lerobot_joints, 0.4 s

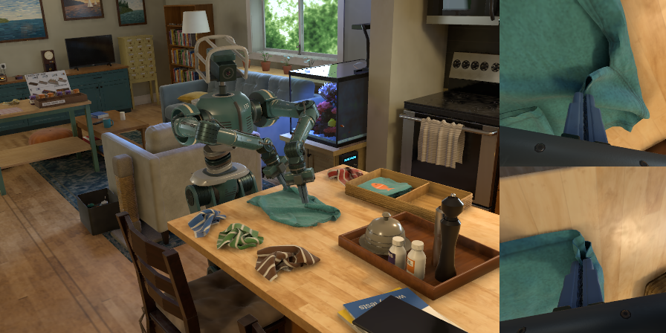R joints 99 15 -113 113 69 -49 106, 388 65 39, 23 37 -90, -8 93 36, 3. L joints 97 2 -113 63 94 -70 11, 577 2 50, 22 7 -97, 75 62 22, 2. Torso joints 457. Base. Camera 1931 -1220 843, -77 55 -33, 59 80 -5
{"right_j1.pos": 99.1, "right_j2.pos": 14.6, "right_j3.pos": -113.4, "right_j4.pos": 113.1, "right_j5.pos": 68.6, "right_j6.pos": -48.7, "right_j7.pos": 106.0, "right_grip.pos": 3, "left_j1.pos": 97.4, "left_j2.pos": 1.8, "left_j3.pos": -113.4, "left_j4.pos": 63.5, "left_j5.pos": 93.7, "left_j6.pos": -69.8, "left_j7.pos": 11.0, "left_grip.pos": 2, "t1.pos": 457.0, "forward.pos": 0.0, "left.pos": 0.0, "turn_left.pos": 0.0}

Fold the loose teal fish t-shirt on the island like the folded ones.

{"right_j1.pos": 97.0, "right_j2.pos": 19.4, "right_j3.pos": -114.6, "right_j4.pos": 115.7, "right_j5.pos": 63.3, "right_j6.pos": -44.4, "right_j7.pos": 105.7, "right_grip.pos": 3, "left_j1.pos": 95.3, "left_j2.pos": -4.9, "left_j3.pos": -116.1, "left_j4.pos": 56.9, "left_j5.pos": 94.2, "left_j6.pos": -69.8, "left_j7.pos": 18.9, "left_grip.pos": 3, "t1.pos": 456.8, "forward.pos": 0.1, "left.pos": -0.1, "turn_left.pos": 0.0}
